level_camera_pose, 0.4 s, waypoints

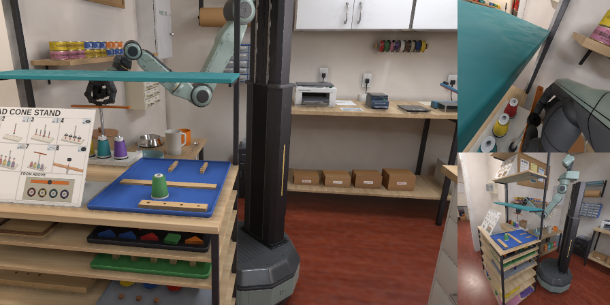R -526 250 1410, -5 97 -25, -98 0 20, 13, tips 22 33 128, 24 78 130, 8 52 79, -13 49 71. Base. Camera 1327, 0 31 95, 100 0 0
R368563602495597475402500520013t500500500i500500500m500500500r500500500 B500500500

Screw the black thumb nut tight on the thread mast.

R368562602511597476409500458017t500497500i499503500m500500507r500500505
